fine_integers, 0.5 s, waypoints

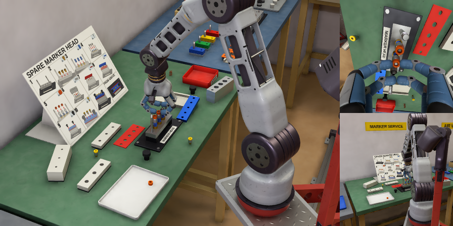R 441 -457 90, -11 -14 -98, 81 -59 -1, 13, tips 18 -14 131, 18 14 131, -18 8 128, -18 -8 128. Base. Camera 1003 909 1078, -33 -76 -56, -91 41 0
44120,-45683,8996,27235,13916,-2504,1252,1842,-1410,13094,1842,1442,13097,-1842,805,12796,-1842,-778,12826,0,0,0

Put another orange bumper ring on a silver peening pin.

44292,-45420,12041,27106,14130,-2496,2255,1842,-1955,13066,1842,1942,12995,-1842,1651,12944,-1842,-1675,12975,28,18,0
